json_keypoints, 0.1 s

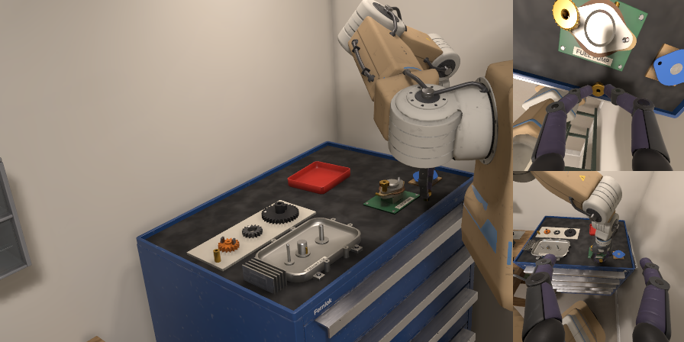R 314 56 325, 57 65 -50, 75 -66 0, 126, tips 0 -74 146, 0 74 147. L 446 179 38, 0 0 -100, 92 -38 0, 15, tips 0 15 146, 0 -16 146. Base. Camera -777 462 634, 92 6 -39, 3 -99 -10
{"right": {"points": [245.5, -22.4, 384.5, 258.5, 104.0, 324.7, 368.8, 8.2, 324.5], "thumb": [0.0, -74.4, 146.1], "index": [0.0, 73.6, 146.7]}, "left": {"points": [446.2, 178.7, 158.2, 462.3, 172.1, 38.2, 430.1, 185.4, 38.2], "thumb": [0.0, 15.5, 145.5], "index": [0.0, -15.9, 145.9]}, "base": [0.0, 0.0, 0.000]}

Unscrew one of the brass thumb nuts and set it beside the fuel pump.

{"right": {"points": [245.5, -22.4, 384.4, 258.5, 104.1, 324.6, 368.8, 8.3, 324.4]}, "left": {"points": [445.7, 178.0, 148.4, 454.9, 173.6, 28.4, 436.4, 182.4, 28.4], "thumb": [0.0, 3.2, 140.1], "index": [0.0, 2.1, 138.0]}, "base": [0.0, 0.3, 0.000]}
